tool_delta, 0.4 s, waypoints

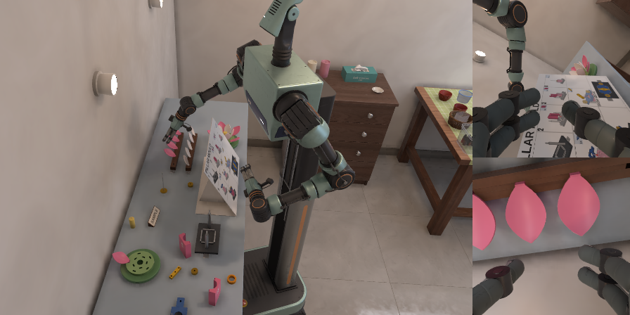R -300 1271 1688, -48 88 4, -14 -3 -99, 51, tips 0 -35 145, 12 33 146, -12 33 146. L 106 1095 1234, -16 8 98, 48 88 1, 20, tips 0 19 145, 12 -18 147, -12 -18 146. Base. Camera 2192, 3 64 77, 100 -5 0

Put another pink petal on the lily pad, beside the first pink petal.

R536339499499500491501t500500500i500500500m500500500 L501500501500500500501t500499500i500500500m500500500 B500500500
